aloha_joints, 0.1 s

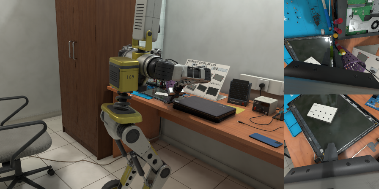R joints 81 -2 -111 77 -98 28 7, 427 200 772, 13 63 -77, 98 -21 -1, 0. L joints 92 65 -95 63 -86 79 -96, 511 507 876, 15 -3 -99, 99 -6 15, 10. Torso joints 340. Base. Camera -632 -1185 1320, 48 83 -29, 87 -49 4
[1.604, 1.135, -1.666, 1.106, -1.497, 1.371, -1.668, 0.09, 1.418, -0.041, -1.937, 1.340, -1.711, 0.496, 0.117, 0.00, 0.340, 0.000, 0.000, 0.000]

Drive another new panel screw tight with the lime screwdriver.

[1.622, 1.136, -1.686, 1.113, -1.491, 1.370, -1.134, 0.00, 1.419, -0.044, -1.941, 1.336, -1.706, 0.498, 0.116, 0.00, 0.339, 0.000, 0.000, 0.000]
